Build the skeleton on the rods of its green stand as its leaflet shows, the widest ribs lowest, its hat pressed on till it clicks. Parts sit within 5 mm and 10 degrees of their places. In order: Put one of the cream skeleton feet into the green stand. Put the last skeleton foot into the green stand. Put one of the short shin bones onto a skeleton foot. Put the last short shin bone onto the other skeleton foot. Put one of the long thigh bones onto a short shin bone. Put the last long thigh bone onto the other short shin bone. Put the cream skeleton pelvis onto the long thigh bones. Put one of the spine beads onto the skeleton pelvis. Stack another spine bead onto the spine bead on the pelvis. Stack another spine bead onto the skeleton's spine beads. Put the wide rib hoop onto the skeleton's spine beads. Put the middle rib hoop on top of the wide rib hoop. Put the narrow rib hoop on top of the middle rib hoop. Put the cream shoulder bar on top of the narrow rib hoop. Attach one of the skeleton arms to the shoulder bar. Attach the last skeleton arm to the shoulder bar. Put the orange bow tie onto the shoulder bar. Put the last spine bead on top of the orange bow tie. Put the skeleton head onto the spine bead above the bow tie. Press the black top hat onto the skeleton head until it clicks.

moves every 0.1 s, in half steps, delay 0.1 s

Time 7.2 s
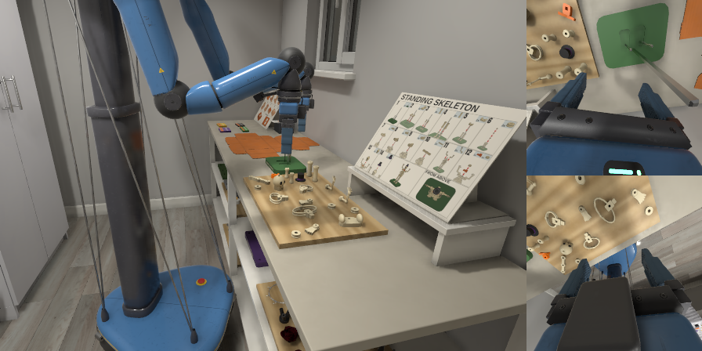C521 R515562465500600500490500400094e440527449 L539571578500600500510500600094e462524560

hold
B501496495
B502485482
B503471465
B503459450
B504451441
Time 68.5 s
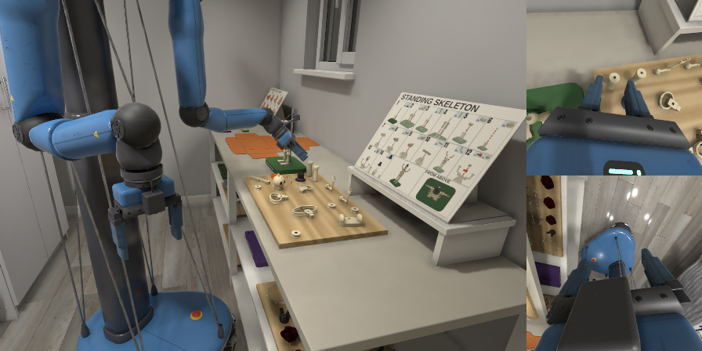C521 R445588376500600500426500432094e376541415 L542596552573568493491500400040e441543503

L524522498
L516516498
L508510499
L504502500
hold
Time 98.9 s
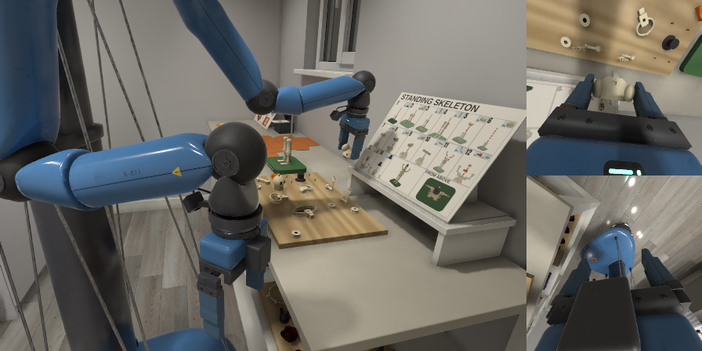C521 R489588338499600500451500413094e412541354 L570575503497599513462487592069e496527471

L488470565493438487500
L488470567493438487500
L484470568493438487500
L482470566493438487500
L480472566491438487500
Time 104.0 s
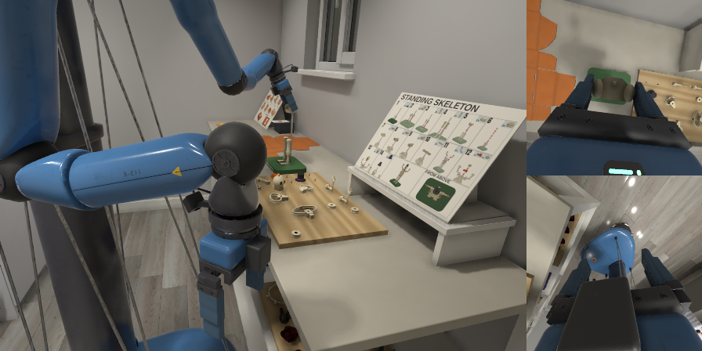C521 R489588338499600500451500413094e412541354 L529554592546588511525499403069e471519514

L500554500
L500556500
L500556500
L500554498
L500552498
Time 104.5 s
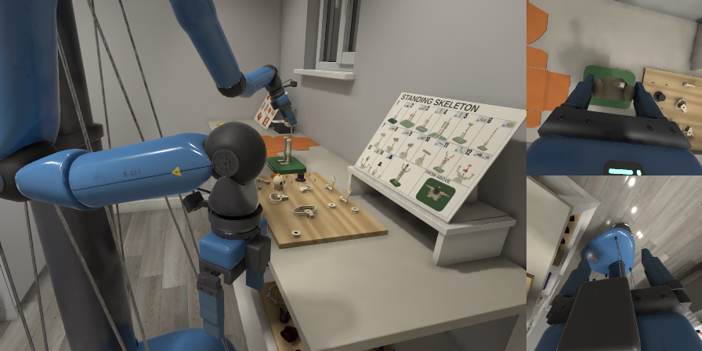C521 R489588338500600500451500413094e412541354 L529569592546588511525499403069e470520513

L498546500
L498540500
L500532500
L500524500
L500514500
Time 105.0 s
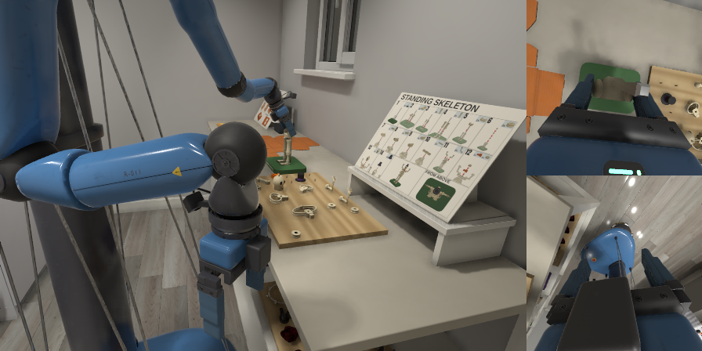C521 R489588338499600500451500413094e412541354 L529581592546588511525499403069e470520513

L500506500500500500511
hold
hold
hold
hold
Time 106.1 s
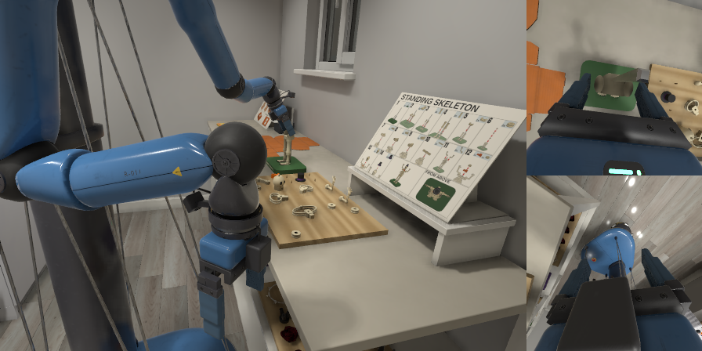C521 R489588338499600500451500413094e412541354 L526578592546588511525499403080e469521512

L457486468498512502462
L447514453496520500500
L442538441494526501500
L443548431494528501500
L445546429494528499500
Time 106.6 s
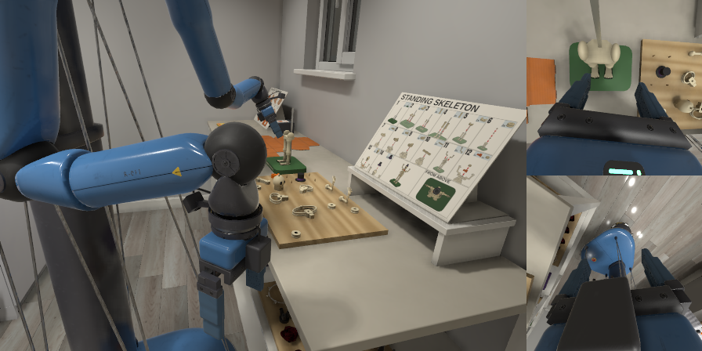C521 R489588338499600500451500413094e412541354 L513580580546589501509497400072e462528504

L447542427496530496500
L451538424495530494500
L452536420495530494500
L454532418495530492500
L456528416495528490500
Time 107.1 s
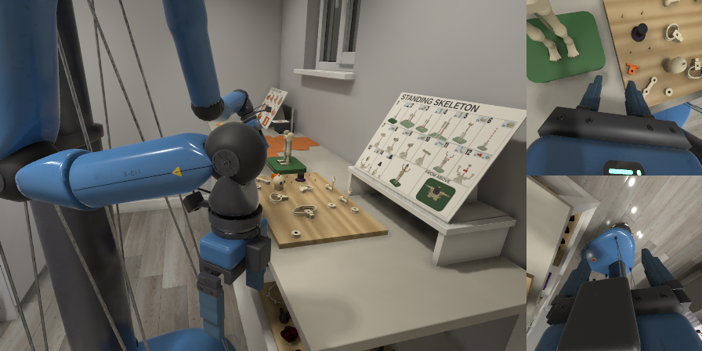C521 R489588338499600500451500413094e412541354 L499591559548586484481493402042e454536491

L460524415497528488500
L464520415497528486500
L466516415497528486500
L470512417499526486500
L478510420498524484500
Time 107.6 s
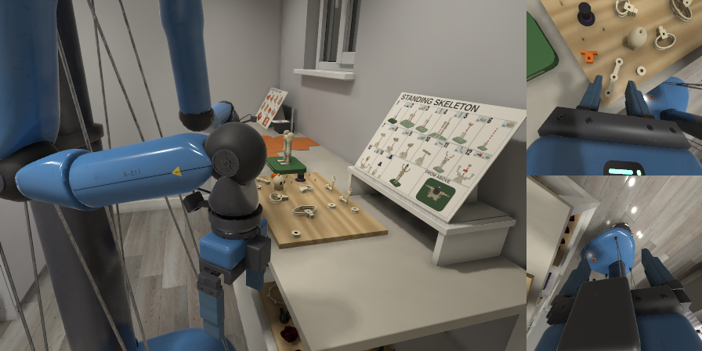C521 R489588338499600500451500413094e412541354 L488597535552580469455495411042e448541476

L488512433499520486500
L495514448499514490500
L503516466499508494500
L506514479500504498500
L505510489
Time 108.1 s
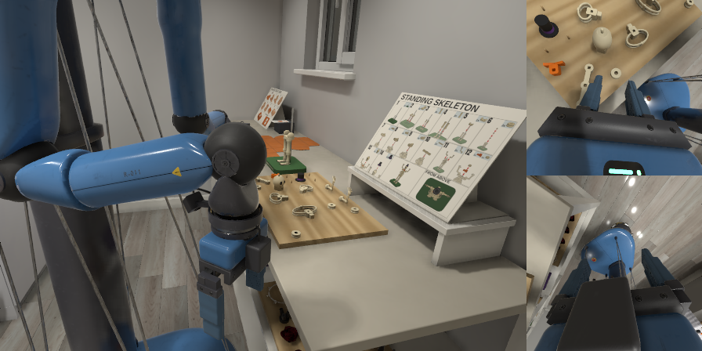C521 R489588338499600500451500413094e412541354 L486601520555574462443500418042e447543465

L504506496
hold
hold
hold
L504504498
L509510493
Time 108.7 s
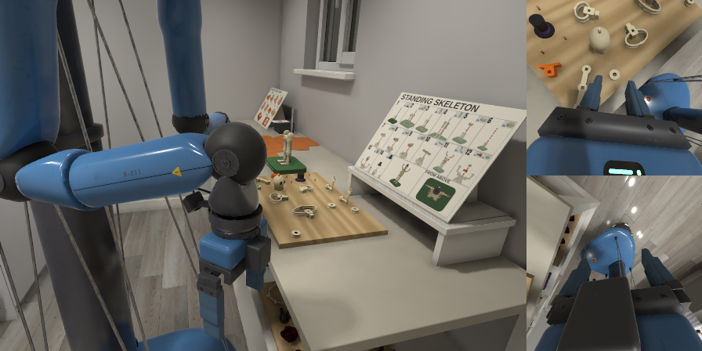C521 R489588338499600500451500413094e412541354 L487602519555574461442500418042e447543464

L517520484500502500500
L524530480
L526534479
L524530482
L519524486
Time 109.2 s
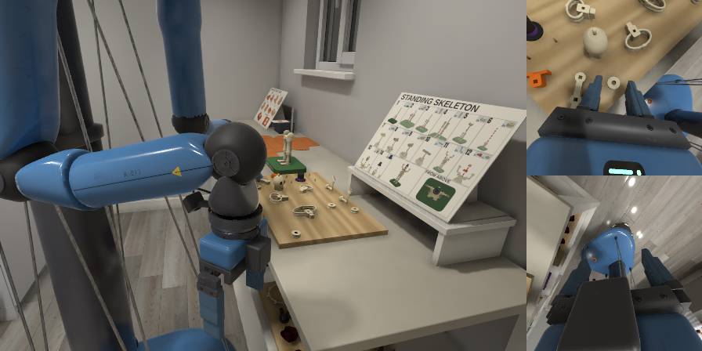C521 R489588338499600500451500413094e412541354 L492609515554574461442500419042e447543463

L513518491
L508510495
L504504498
hold
hold
L500500500500500500460
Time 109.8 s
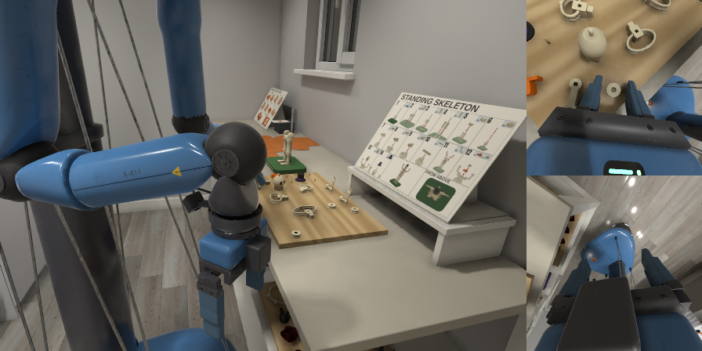C521 R489588338499600500451500413094e412541354 L495613513554574461442500419042e447543462

L500500500500500500460
L500498500500500500460
hold
L500500500500500500463
hold
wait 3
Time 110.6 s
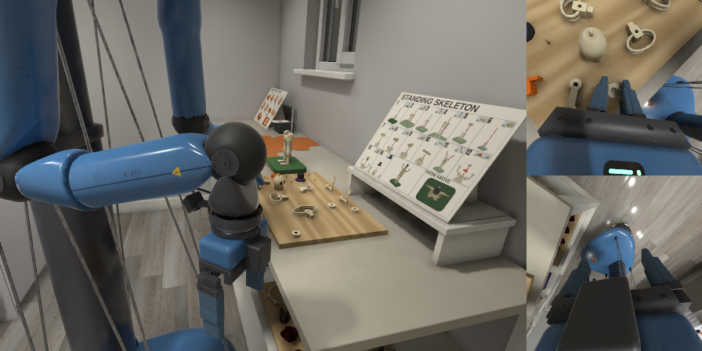C521 R489588338500600500451500413094e412541354 L495613513554574461442500419024e447543462

hold
L500492500
L500482502
L501472506506506499500
L499468512514516499500
L498478522524532498500
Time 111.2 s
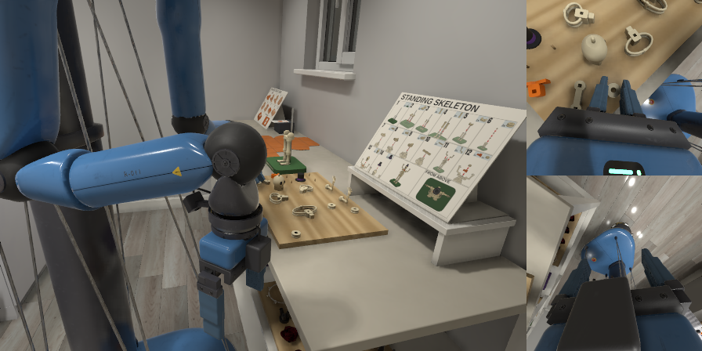C521 R489588338499600500451500413094e412541354 L495608514553576462439503421024e447543461

L499490534532544497500
L502496540538550498500
L502498542538554500500
L504494546538556500500
L504492546536556501500
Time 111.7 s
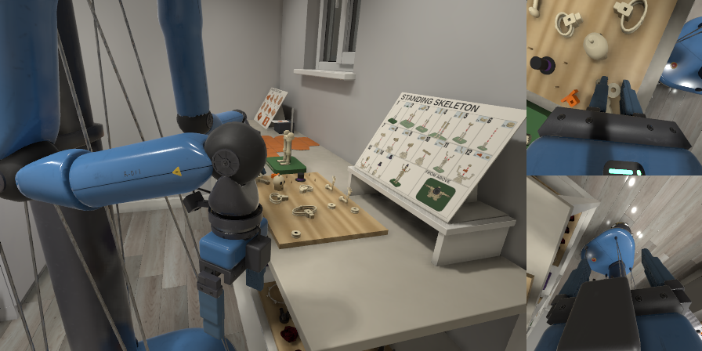C521 R489588338499600500451500413094e412541354 L495606524538586467412524460024e449543467

L506492546534556501500
L506490546534558501500
L508486545532560503500
L511482547531560505500
L513482547529558505500
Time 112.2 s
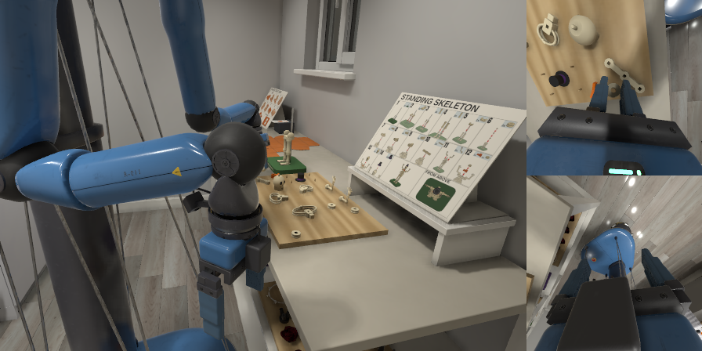C521 R489588338500600500451500413094e412541354 L498603537522596480406526521024e453542474

L513480547529560507500
L515476547527560509500
L517472547525560510500
L519468546525562510500
L520468544523562512500
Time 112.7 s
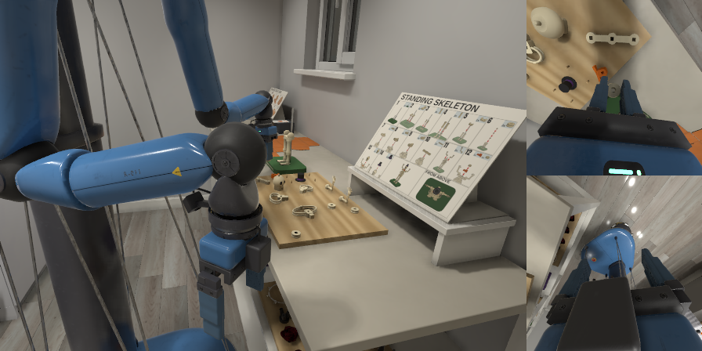C521 R489588338499600500451500413094e412541354 L502596550508600497433507574024e459539481

L523464546524560516500
L522462544522560516500
L524458542520560518500
L526456542520560520500
L528452540520560522500
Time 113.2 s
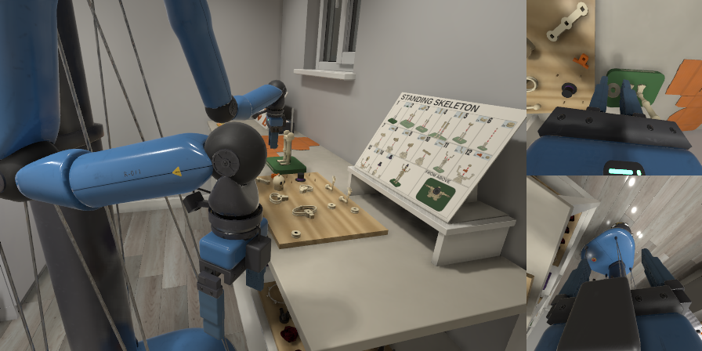C521 R489588338499600500451500413094e412541354 L508586562496599517487483598024e465537486

L530450539518560522500
L532448537516558525500
L534444535517558529500
L533442533517556531500
L535440531517554531500
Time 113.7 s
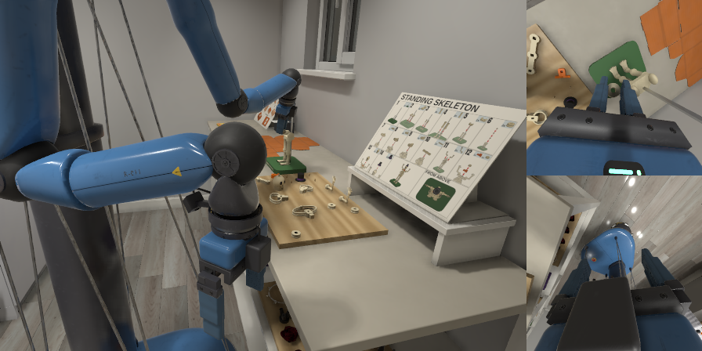C521 R489588338500600500451500413094e412541354 L517571572488592537546472584024e473533490

L533440527515550529500
L530444523513546529500
L528448521511542529500
L526452520511536527500
L524454522510532525500
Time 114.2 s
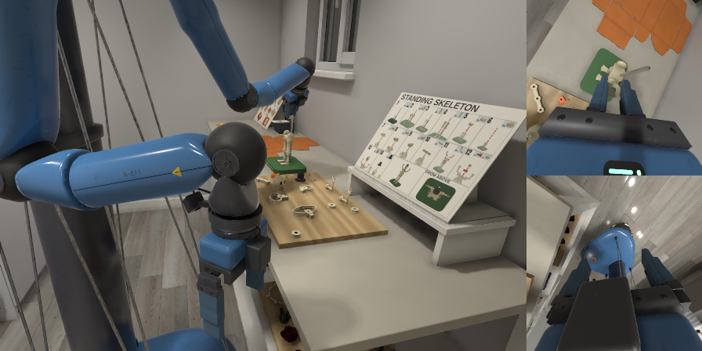C521 R489588338499600500451500413094e412541354 L526556579484582555584482551024e480529492

L520458522508530523500
L518462524506526522500
L512470525506520520500
L506480525505514514500
L500492522503510508500
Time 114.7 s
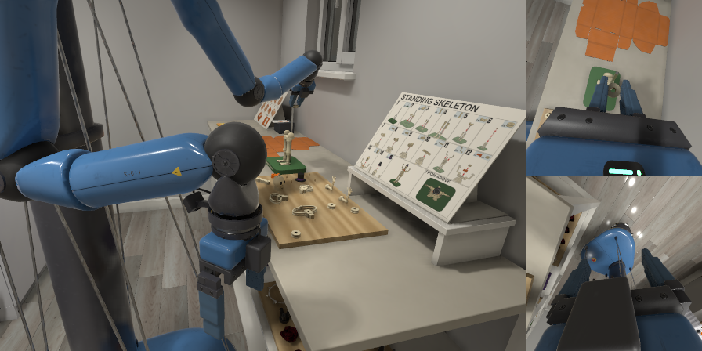C521 R489588338499600500451500413094e412541354 L530546586482575564596498529024e485525495

L498496516
L499498508
L498500504
hold
hold
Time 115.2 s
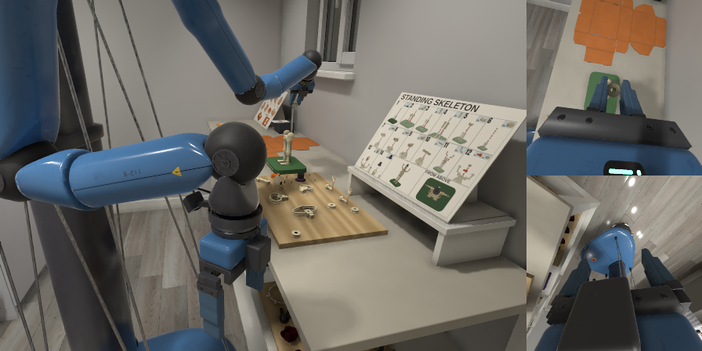C521 R489588338500600500451500413094e412541354 L530545589483574565597500526024e486524497

hold
L499500506
L495498513
L494498521
L492500525
L496504518
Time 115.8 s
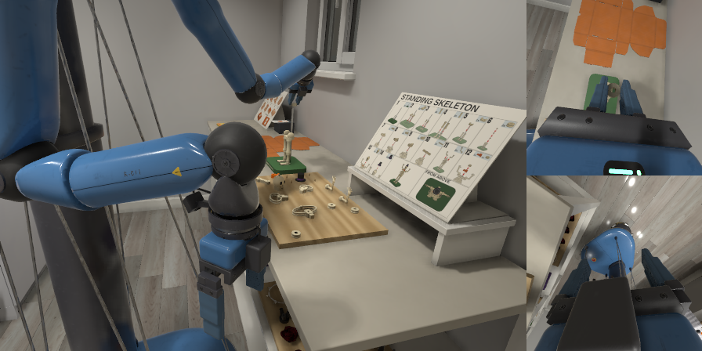C521 R489588338499600500451500413094e412541354 L529545593483574565597500526024e486523498

L499508508
L498510502
L498510498
L498508498
L500506500
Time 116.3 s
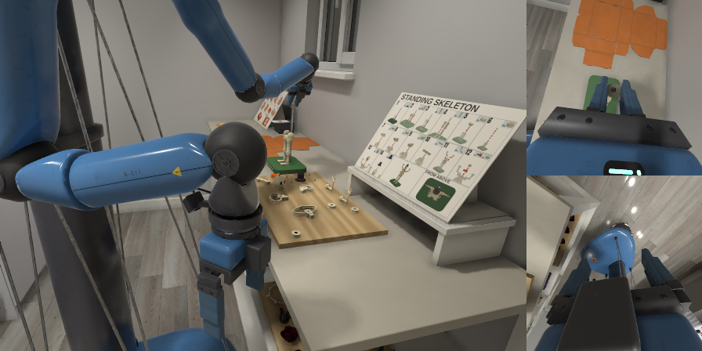C521 R489588338499600500451500413094e412541354 L529548594483574565597500526024e486522499

hold
hold
hold
L500508500
L500520500
L498536500
